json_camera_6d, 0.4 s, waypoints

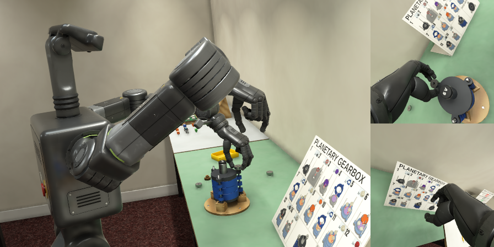R 172 10 1000, 12 96 25, 94 -3 -35, 21, tips 15 22 124, 15 72 126, 6 44 74, -10 40 66, -22 39 59. L 181 143 1341, 12 96 25, -85 -3 53, 26, tips 15 -26 124, 23 -67 125, 6 -66 126, -10 -43 56, -22 -41 51. Base. Camera 628, -12 -96 -24
{"right": {"position": [0.172, 0.010, 1.000], "rotation": [0.328, -0.273, 0.905, 0.937, -0.032, -0.349], "gripper": 0.021, "thumb": [0.015, 0.022, 0.124], "index": [0.015, 0.072, 0.126], "middle": [0.006, 0.044, 0.074], "ring": [-0.010, 0.040, 0.066], "little": [-0.022, 0.039, 0.059]}, "left": {"position": [0.181, 0.143, 1.341], "rotation": [-0.512, 0.274, -0.814, -0.850, -0.026, 0.526], "gripper": 0.026, "thumb": [0.015, -0.026, 0.124], "index": [0.023, -0.067, 0.125], "middle": [0.006, -0.066, 0.126], "ring": [-0.010, -0.043, 0.056], "little": [-0.022, -0.041, 0.051]}, "base": [0.000, 0.000, 0.000]}

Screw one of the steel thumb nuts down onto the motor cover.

{"right": {"position": [0.172, 0.010, 1.000], "rotation": [0.327, -0.273, 0.904, 0.937, -0.032, -0.349], "gripper": 0.021, "thumb": [0.015, 0.021, 0.124], "index": [0.015, 0.071, 0.126], "middle": [0.006, 0.044, 0.074], "ring": [-0.010, 0.040, 0.066], "little": [-0.021, 0.039, 0.059]}, "left": {"position": [0.180, 0.143, 1.341], "rotation": [0.096, 0.237, -0.967, -0.988, 0.138, -0.064], "gripper": 0.027, "thumb": [0.015, -0.025, 0.124], "index": [0.024, -0.067, 0.125], "middle": [0.006, -0.068, 0.126], "ring": [-0.010, -0.041, 0.064], "little": [-0.021, -0.039, 0.058]}, "base": [0.000, 0.000, 0.000]}
